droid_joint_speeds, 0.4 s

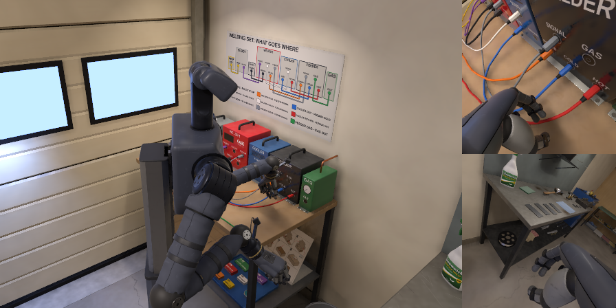R joints -33 30 -28 143 -30 -77 75, 288 -201 984, 16 10 -98, 86 -50 9, 23, tips 15 28 124, 24 66 126, 6 66 125, -10 41 66, -22 39 60. L joints 4 13 18 95 -6 -96 96, 439 440 904, 28 -27 -92, 32 -88 36, 23, tips 15 -28 124, 24 -66 125, 7 -65 125, -10 -40 66, -21 -40 59. Torso joints 885. Base. Camera -27 -1143 1938, 13 89 -44, 99 -14 3

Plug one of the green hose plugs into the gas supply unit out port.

[-0.01, 0.00, 0.00, 0.01, -0.01, 0.01, 0.01, 0.76, 0.000, 0.000, 0.000, 0.000, 0.000, 0.000, 0.000, 0.000, 0.000, 0.000, 0.000, 0.000, 0.000, 0.000, 0.000, -0.48, 0.02, -0.18, 0.51, 0.02, 0.16, -0.34, 0.76, 0.000, 0.000, 0.000, 0.000, 0.000, 0.000, 0.000, 0.000, 0.000, 0.000, 0.000, 0.000, 0.000, 0.000, 0.000, 0.000, 0.000, 0.000, 0.000]
